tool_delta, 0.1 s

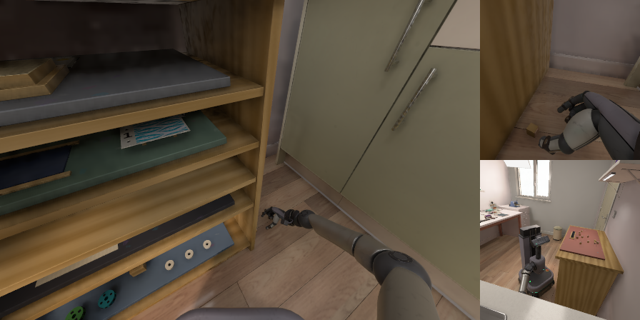R 116 713 410, -63 76 -15, -23 0 97, 33, tips 13 8 105, 13 70 105, 5 37 63, -8 34 55. Base. Head 0 40. Camera 788, 0 64 76, 100 0 0

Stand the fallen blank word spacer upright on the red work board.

R499501517500500500501t500500500i500500500m500499499r500500500 E500500
